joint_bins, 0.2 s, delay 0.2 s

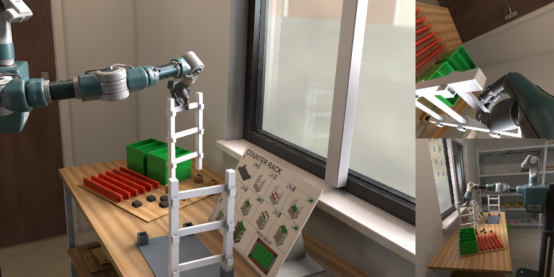R joints 96 4 -87 37 130 -76 -103, 682 107 355, 35 24 -90, -56 83 0, 3, tips 15 37 125, 25 54 126, 6 55 125, -10 42 56, -22 42 51. Torso joints 729. Base. Camera 394 -1628 776, 21 93 -30, 98 -21 2

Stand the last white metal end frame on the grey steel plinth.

128 148 128 157 124 137 141 0 128 128 128 128 128 128 128 128 128 128 128 128 128 128 128 128 128 128 128
